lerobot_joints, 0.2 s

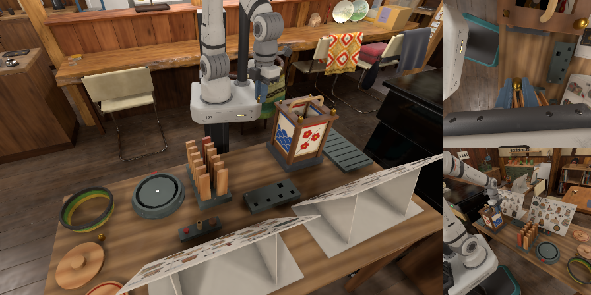R joints -26 -4 130 -1 54 -90, 362 145 307, 1 0 -100, 90 45 1, 17. Torso joints 544. Base. Camera 1044 -35 693, -74 4 -67, 7 100 -2
{"j1.pos": -25.9, "j2.pos": -3.8, "j3.pos": 129.6, "j4.pos": -0.5, "j5.pos": 53.6, "j6.pos": -90.2, "grip.pos": 15, "t1.pos": 544.3, "forward.pos": 0.0, "left.pos": 0.0, "turn_left.pos": 0.0}

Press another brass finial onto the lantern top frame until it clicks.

{"j1.pos": -37.1, "j2.pos": -3.8, "j3.pos": 129.8, "j4.pos": 0.2, "j5.pos": 53.6, "j6.pos": -79.5, "grip.pos": 0, "t1.pos": 544.3, "forward.pos": 0.1, "left.pos": 0.1, "turn_left.pos": 0.0}
